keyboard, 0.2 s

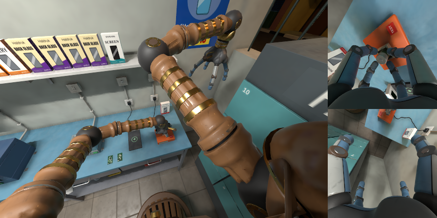R 282 365 642, -7 99 8, 11 -7 99, 195, tips 0 -110 179, 109 0 179, 0 109 179, -109 0 179. L 4 881 563, 12 94 32, 44 24 -87, 45, tips 0 32 178, 32 0 179, 0 -32 178, -32 0 179. Camera 980, 0 72 69, 100 0 0

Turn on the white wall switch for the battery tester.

L> r9 z8 thumb 0 6 0 index 6 0 0 middle 0 -7 0 ring -6 0 0
